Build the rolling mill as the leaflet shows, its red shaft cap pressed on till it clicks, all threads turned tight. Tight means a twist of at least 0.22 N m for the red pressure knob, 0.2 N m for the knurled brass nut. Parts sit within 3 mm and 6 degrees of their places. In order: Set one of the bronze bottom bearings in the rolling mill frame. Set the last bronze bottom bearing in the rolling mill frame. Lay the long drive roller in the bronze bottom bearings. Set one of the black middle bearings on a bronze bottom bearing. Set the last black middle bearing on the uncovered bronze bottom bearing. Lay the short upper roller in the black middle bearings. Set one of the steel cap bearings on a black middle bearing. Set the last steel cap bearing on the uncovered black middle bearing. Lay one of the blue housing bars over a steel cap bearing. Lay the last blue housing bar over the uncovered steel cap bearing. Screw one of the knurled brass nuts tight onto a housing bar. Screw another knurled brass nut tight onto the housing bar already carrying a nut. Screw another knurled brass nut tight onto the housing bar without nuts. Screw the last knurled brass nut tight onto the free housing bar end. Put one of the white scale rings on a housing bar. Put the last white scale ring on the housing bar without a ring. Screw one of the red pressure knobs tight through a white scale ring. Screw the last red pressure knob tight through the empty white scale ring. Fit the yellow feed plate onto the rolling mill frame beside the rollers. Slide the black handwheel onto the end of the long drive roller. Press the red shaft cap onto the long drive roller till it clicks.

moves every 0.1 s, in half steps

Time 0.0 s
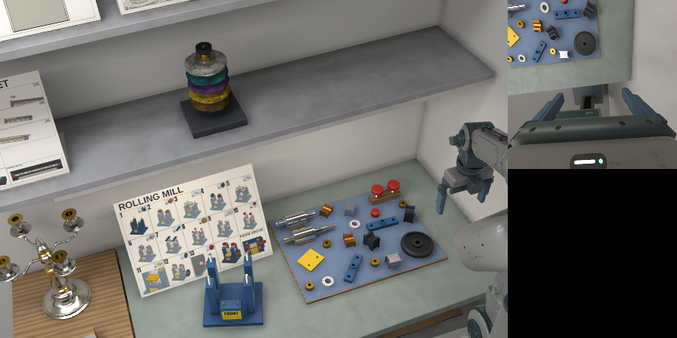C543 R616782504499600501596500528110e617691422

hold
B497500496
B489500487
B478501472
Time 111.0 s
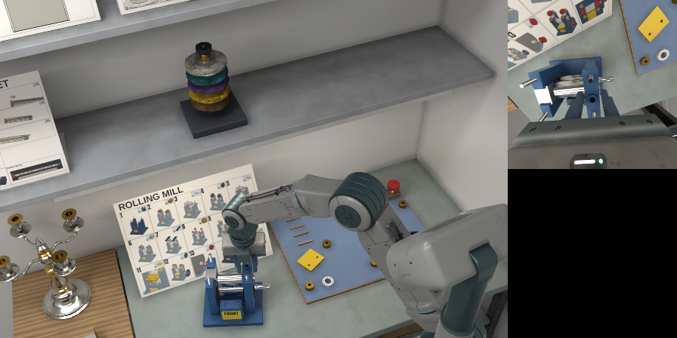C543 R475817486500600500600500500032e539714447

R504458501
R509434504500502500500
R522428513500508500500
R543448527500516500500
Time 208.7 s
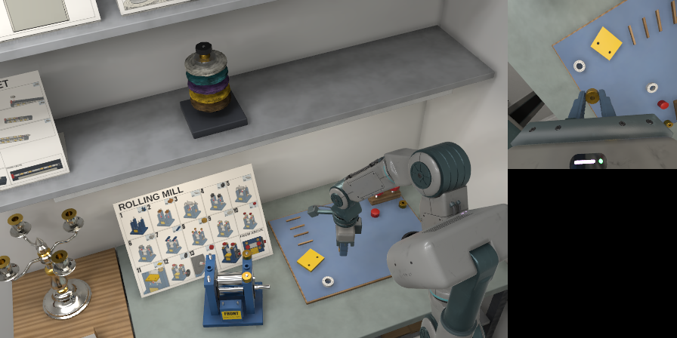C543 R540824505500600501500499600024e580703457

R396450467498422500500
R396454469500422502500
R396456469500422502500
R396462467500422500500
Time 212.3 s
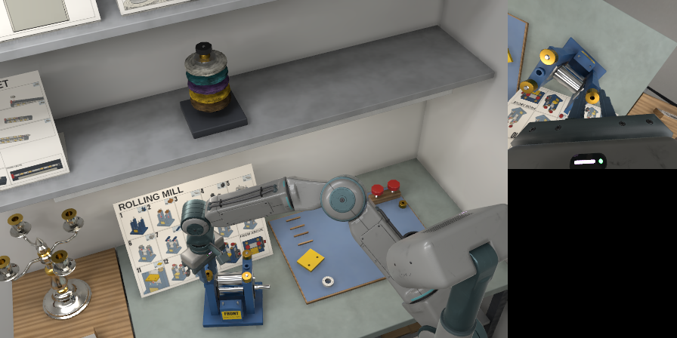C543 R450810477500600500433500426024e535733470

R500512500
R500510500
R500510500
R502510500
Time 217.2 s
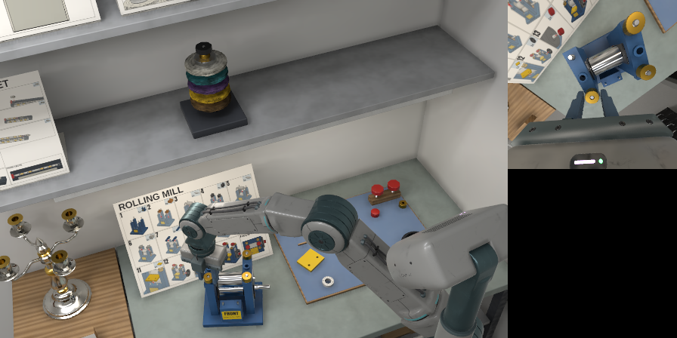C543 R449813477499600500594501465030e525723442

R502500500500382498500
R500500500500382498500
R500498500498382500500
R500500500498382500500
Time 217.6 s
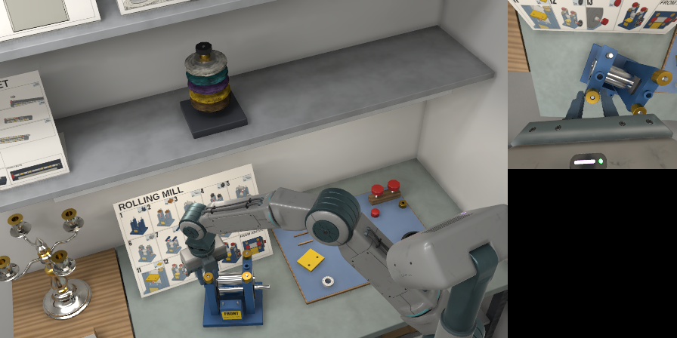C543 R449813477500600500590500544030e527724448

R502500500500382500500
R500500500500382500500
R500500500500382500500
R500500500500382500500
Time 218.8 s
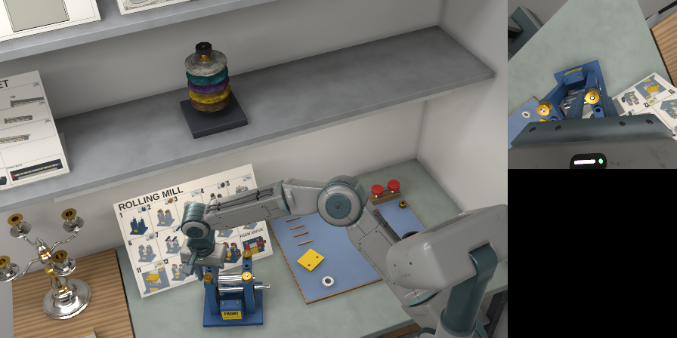C543 R449813477499600500402499521030e534731465

R500500500500382500500
R500498498500382500500
R500500500500390498469
R500500500500426500500
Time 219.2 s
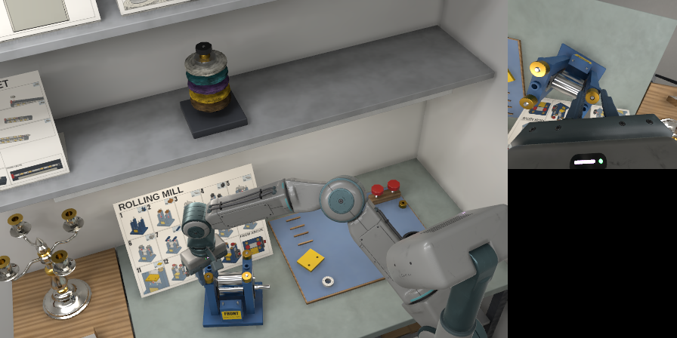C543 R449813477500600500418500443030e535734470

hold
hold
R500500500500508500500
R500500500500546500500
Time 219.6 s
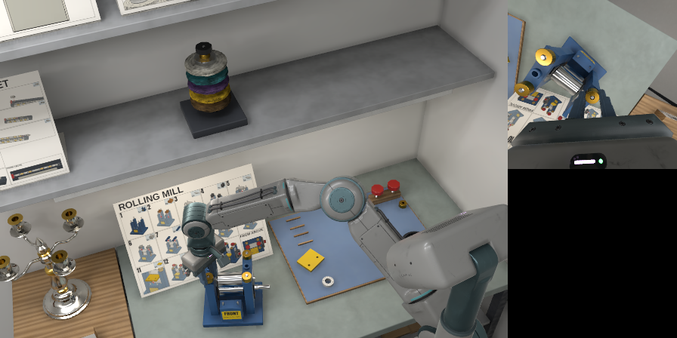C543 R449813477500600500432500427024e535735471

R500502500500588500500
R500502500500614500500
R500502500500618500500
R500502500500618500500
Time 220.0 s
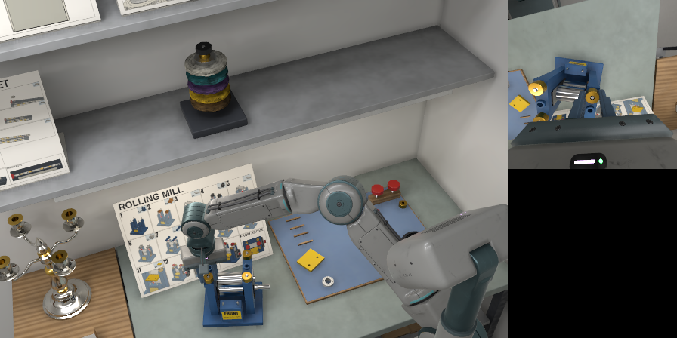C543 R449813477500600500403500477024e534732466

R502502500500618500500
R502502500500618500500
R502502500500618500500
R502502500502618500500e492488478
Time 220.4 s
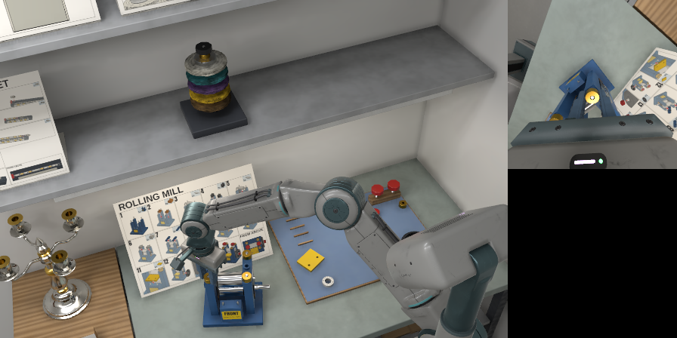C543 R449813477500600500423500564024e532728460

R502502500502618500500
R502502500500618500500
R502502500500620500500
R502502500500618500500
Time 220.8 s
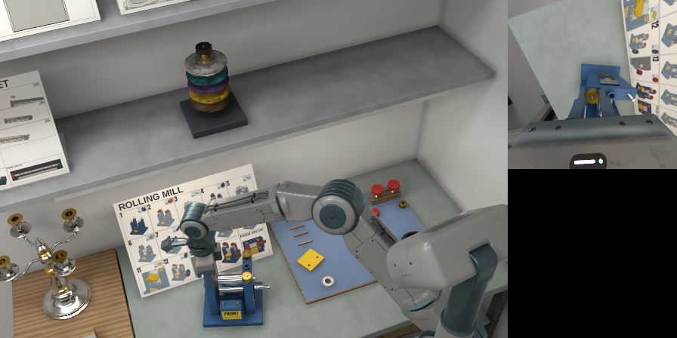C543 R449813477499600500495500600024e530726456

R502502498500618500500
R502502498500618500500
R502502498500618500500
R502502498500618500500
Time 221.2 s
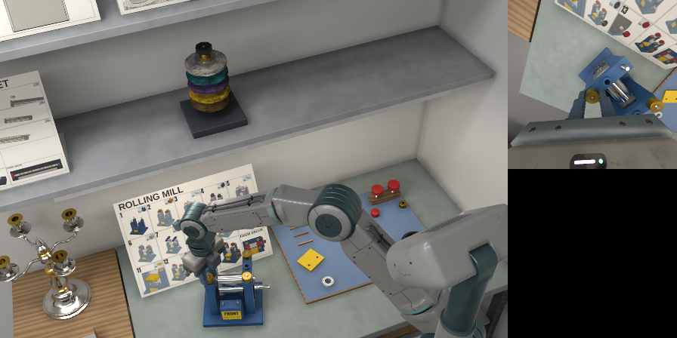C543 R449813477499600500562501579024e528724450

R502502498500618500500
R502502498500618500500
R502502498500618500500
R502502498500618500500
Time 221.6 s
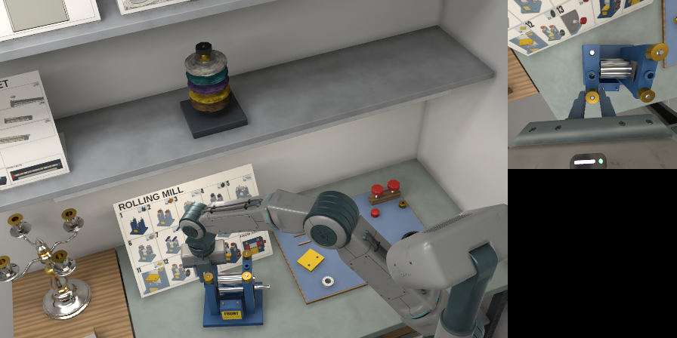C543 R449813477499600500600501498024e525724444

R502502498500618500500
R502502500500618500500
R502502500500620500500
R502502500500620500500
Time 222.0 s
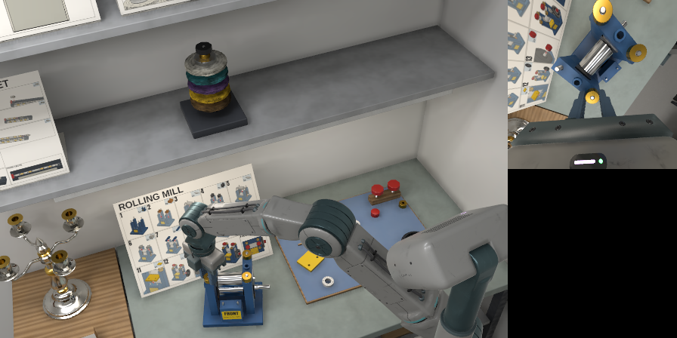C543 R449813477499600500574500433024e523724439

R502502500502610500500
R502502498502572500500
R502502500500530500500
hold
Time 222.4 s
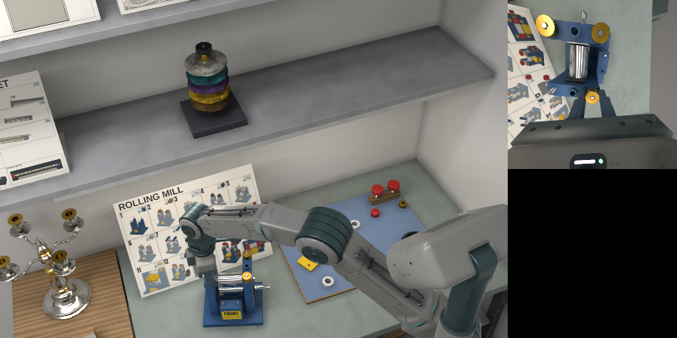C543 R449813477499600500519500402024e521724435

hold
R502502500500498498510
R500502498500500498506
R500500498500492500500
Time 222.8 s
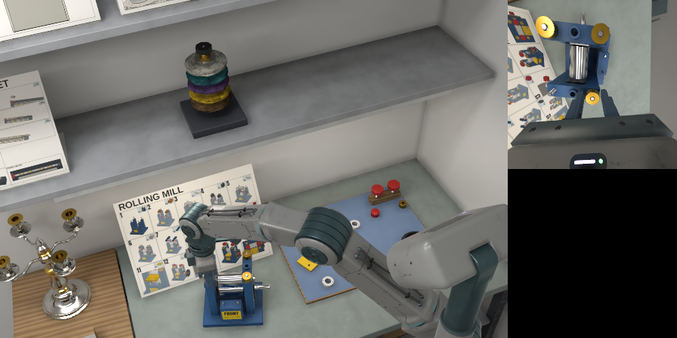C543 R449814477500600500519500402030e521724435

R500498500500454500500
R500498502500410500500
R500500502500386500500
R500500500500382500500
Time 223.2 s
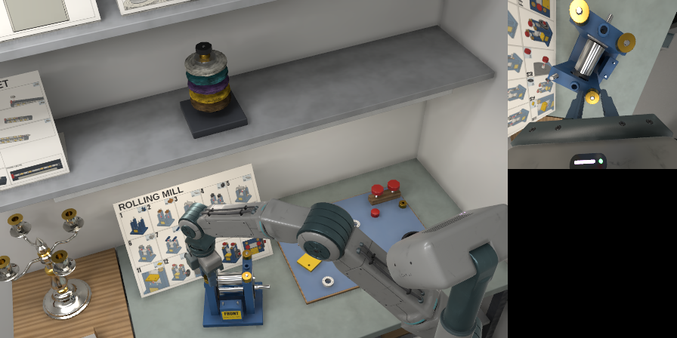C543 R449813477500600500556500417030e522724438

R500498498500382500500
R500498500498382500500
R500500500498382500500
R502500500500382500500
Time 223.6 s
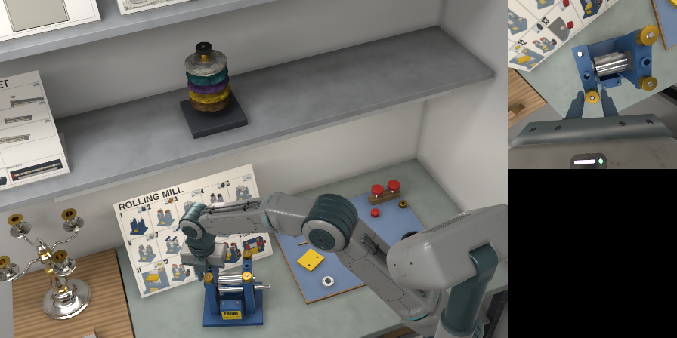C543 R449813477499600500600501495030e525724443

R500500498500382500500
R500498500500382498500e514504533
R500500502500382498500
R500500502500382500500
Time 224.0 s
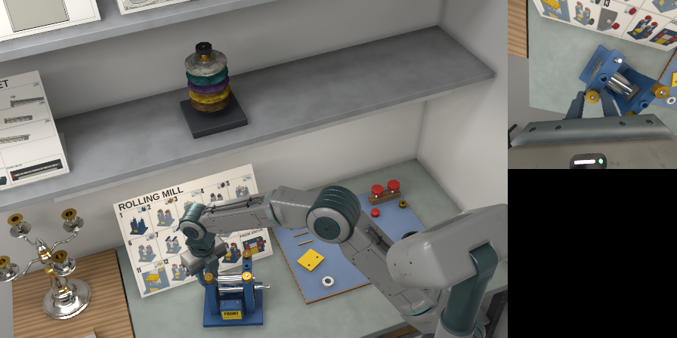C543 R449813477500600500578500562030e528724450

R502500498498382500500
R500500498498382500500
R500500500500382500500
R500500500500382500500
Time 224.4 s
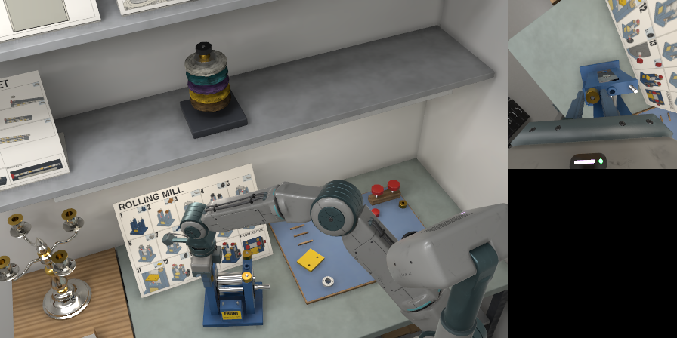C543 R449813477499600500498500600030e530726455

R502500500500382500500
R500500500500382500500
R500500500500382500500
R500500500500382500500
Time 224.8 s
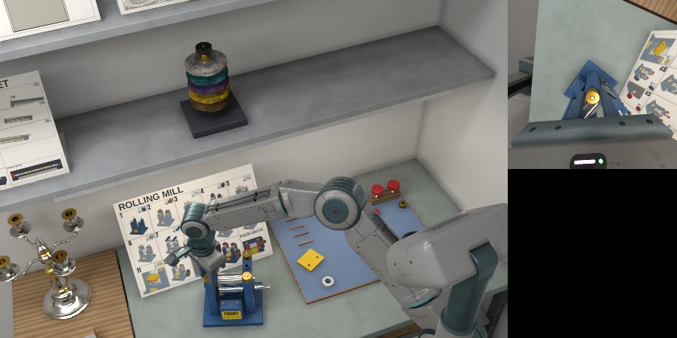C543 R449813477499600500425500566030e532728461

R502500500500382500500
R500500500500382500500
R500500500500382500500
R500500500500382500500
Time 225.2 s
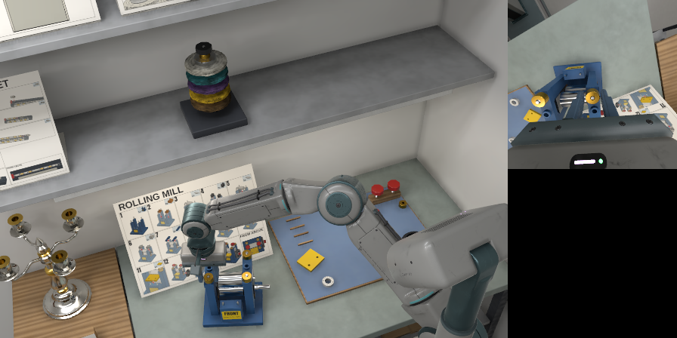C543 R449813476500600500400500501030e534731466

R500500500500382500500e510524531
R502500500500390500469
R500500500500428500500
R500500500500470500500
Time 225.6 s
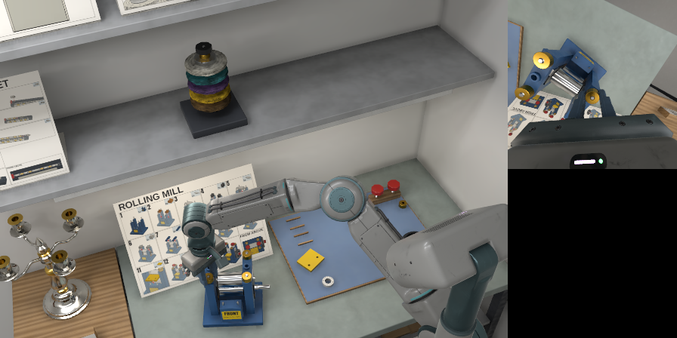C543 R450813477500600500428500430025e535735471

R500500500500494500500
R500500500500508500500
R500500500500546500500
R500500500500588500500
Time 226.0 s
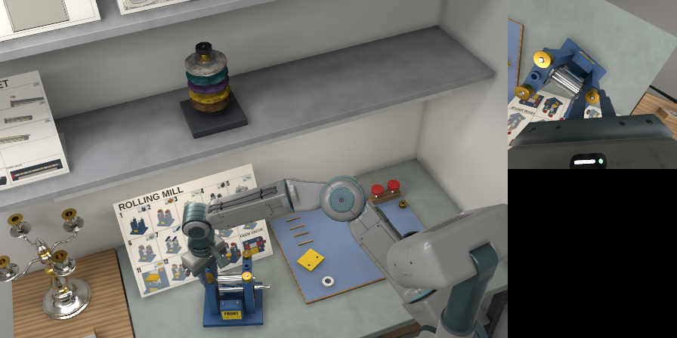C543 R450813477500600500425499434025e535735470

R500500500500612500500
R500500500500618500500
R500500500500618500500
R500500500500618500500
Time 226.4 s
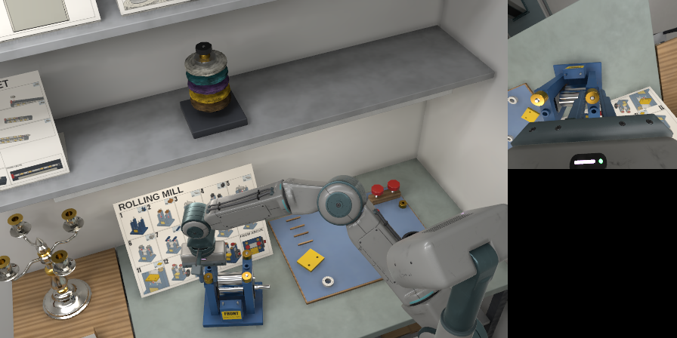C543 R449813477500600500400500497025e533731465

R502500500500618500500
R502500500502620500500
R502500500502620500500
R502500500500618500500
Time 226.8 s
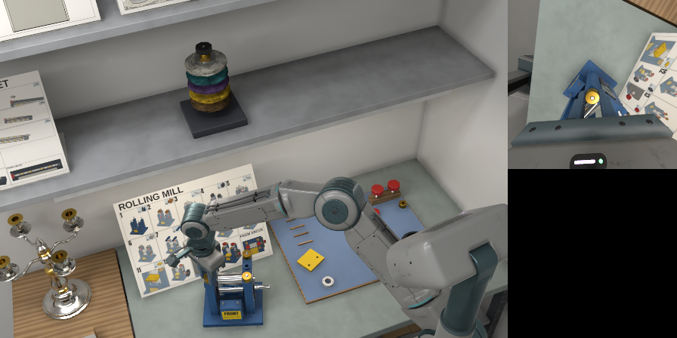C543 R449813477499600500438500579025e531727459

R502500500500618500500
R502500500500618500500e490492478
R502500500500618500500
R502500498500618500500
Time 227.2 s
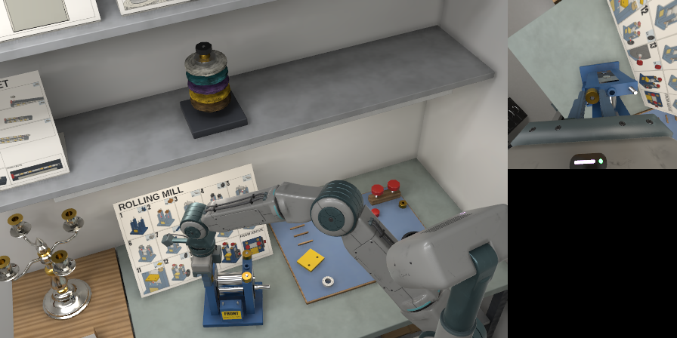C543 R449813477499600500515500599025e529726454

R502500498500618500500
R502500498500618500500
R502500498500618500500
R502500498500618500500
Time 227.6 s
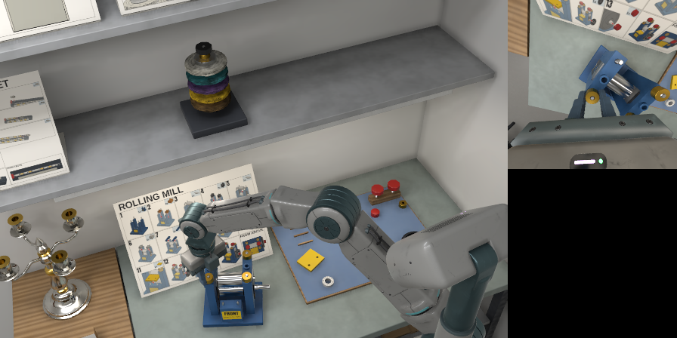C543 R449813477499600500583501556025e527724448

R502500498500618500500
R502500498500618500500
R502500498500618500500
R502500498500618500500
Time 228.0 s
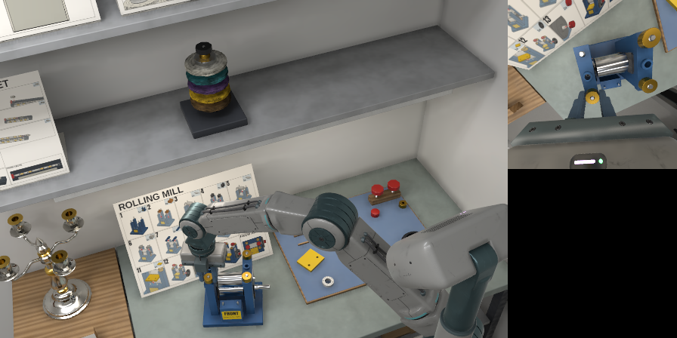C543 R449813477499600500597501478025e524724443

R502500498500618500500
R502500498500618500500
R500500498502618500500
R500500498502612500500
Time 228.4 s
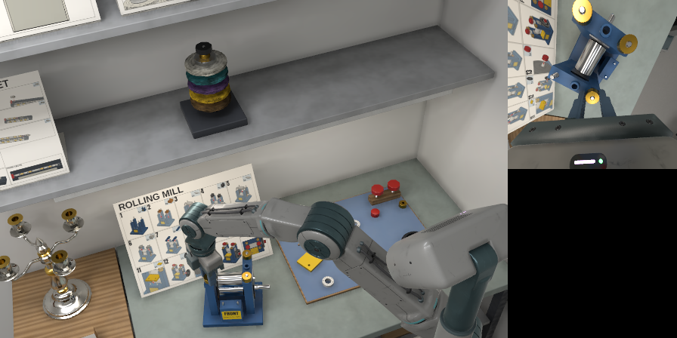C543 R449813477499600500550500413025e522724437

R500500500500574500500
R500500500500530500500
hold
hold
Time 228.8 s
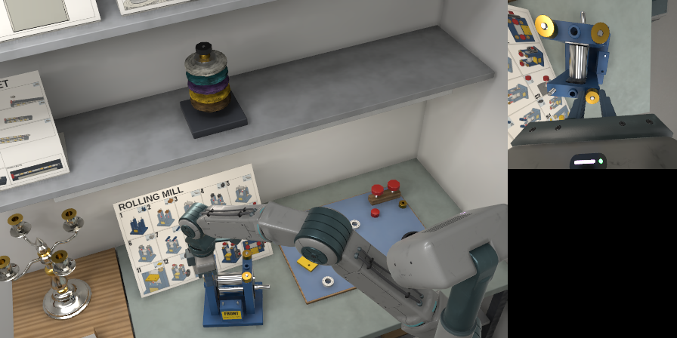C543 R449814477500600500519500402025e521724435

R500500500500500500510
R500500500500500500506
hold
hold
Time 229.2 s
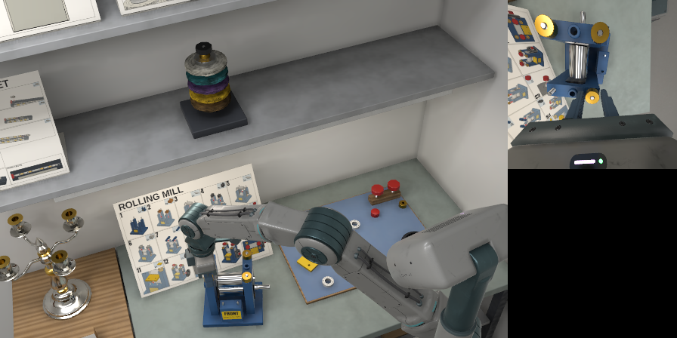C543 R449814477500600500519500402031e521724435

R502500500500492500500
R502500500500454500500
R500500500500412500500
R500500500500388500500
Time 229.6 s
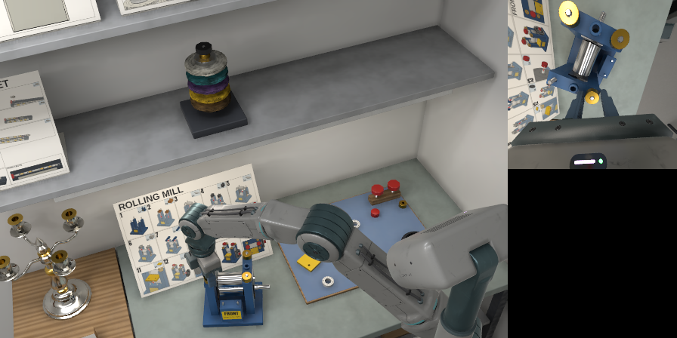C543 R449814477500600500556500417031e522724437

R500498500500382500500
R502498500500382500500
R502498500500382500500
R500500500498382500500
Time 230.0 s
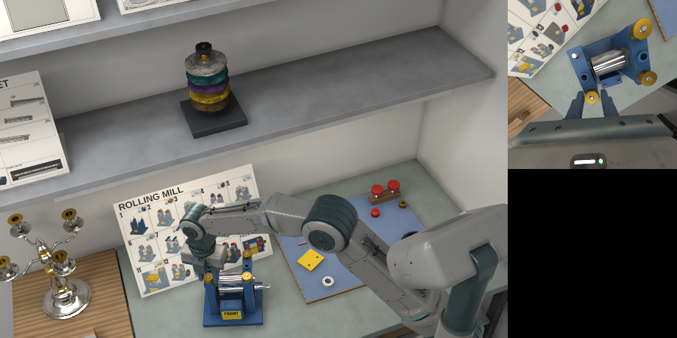C543 R449813477499600500599501484031e524723442

R500500500498382498500
R500500500500382498500e514504533
R500500500500382500500
R500498500500382500500
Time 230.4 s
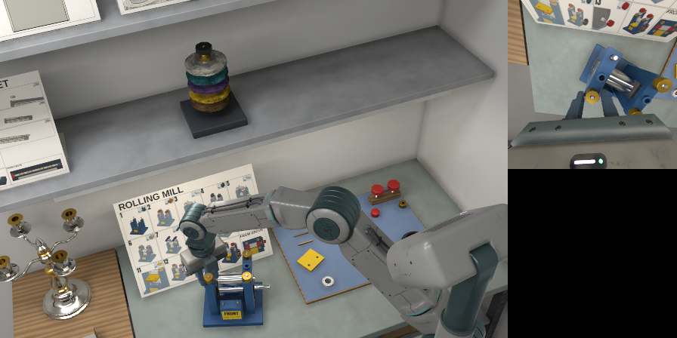C543 R449813477500600500579500562031e527724448

R500500500500382500500
R500500498500382500500
R502500500498382500500
R502500502498382498500
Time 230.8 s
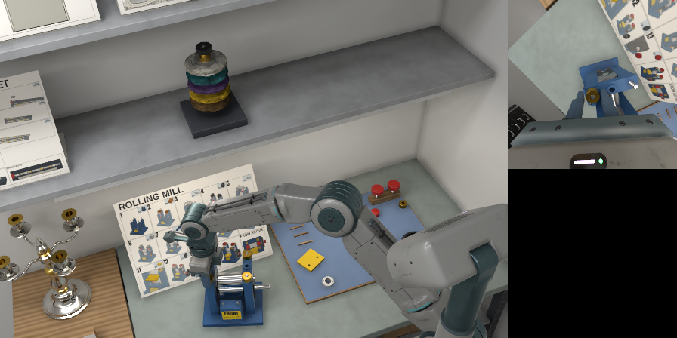C543 R449813477499600500508500600031e529725454

R500500500500382500500
R500500498500382500500
R500500498500382500500
R500500502500382500500
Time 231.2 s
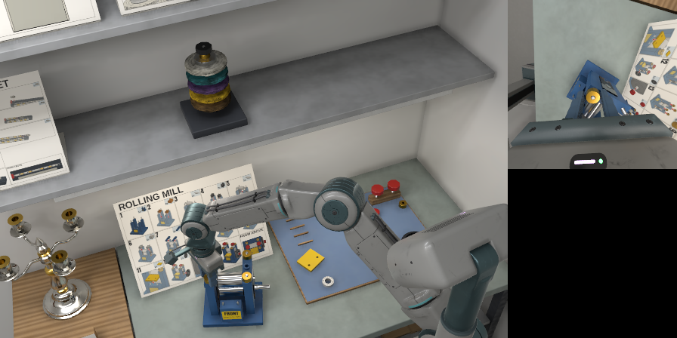C543 R449813477500600500433500574031e531727459

R500500502500382500500
R502500500500382500500
R500500498500382500500
R500500500500382500500
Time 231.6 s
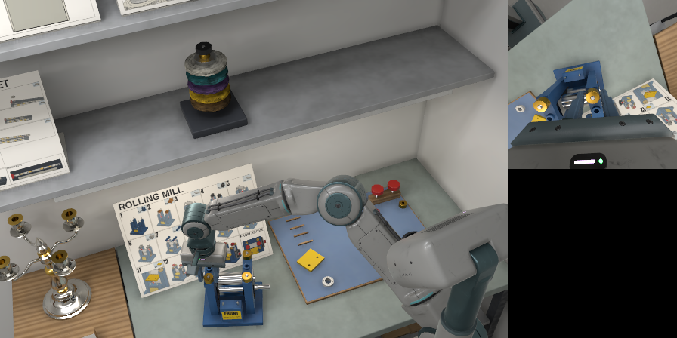C543 R449813476499600500400499501031e533730465

R500500500500382498500e508524530
R500500500500382500500
R502500500500388500469
R500498500500426500500
